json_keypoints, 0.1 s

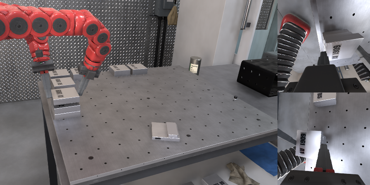R 651 -214 80, -2 38 -92, 67 -68 -30, 0. L 566 -125 83, -31 -41 -86, 70 -71 8, 0. Camera -163 -741 525, 87 28 -41, 34 -94 7
{"right": {"points": [653.4, -260.2, 190.7, 644.1, -207.5, 82.8, 657.5, -221.0, 76.9]}, "left": {"points": [602.6, -76.7, 185.7, 572.6, -132.5, 83.3, 558.5, -118.4, 81.7]}}

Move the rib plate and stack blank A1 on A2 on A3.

{"right": {"points": [647.2, -269.2, 183.4, 634.0, -212.8, 77.7, 648.3, -227.0, 70.5]}, "left": {"points": [598.2, -87.3, 182.5, 567.9, -142.1, 79.6, 553.7, -128.1, 78.3]}}
